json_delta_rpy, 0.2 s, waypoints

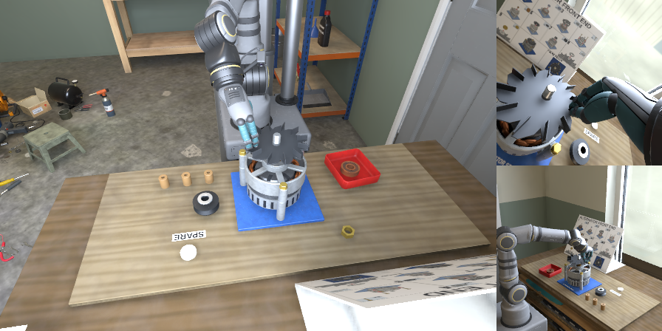R 459 -60 178, 9 20 -98, 100 -1 9, 0, tips 13 36 103, 20 44 105, 5 43 104. Base. Camera 913 -127 527, -74 10 -67, 14 99 -1

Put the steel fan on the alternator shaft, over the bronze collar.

{"arm": {"position": {"x": 0.3, "y": -0.2, "z": -7.1}, "rotation": {"roll": 0.2, "pitch": 0.0, "yaw": 0.0}, "thumb": {"thumb_x": 6.3, "thumb_y": 40.1, "thumb_z": -32.0}, "index": {"index_x": -6.5, "index_y": -23.2, "index_z": -14.8}, "middle": {"middle_x": -2.8, "middle_y": -21.4, "middle_z": -15.9}}, "base": {"forward": -0.1, "left": 0.1, "turn_left": 0.0}}
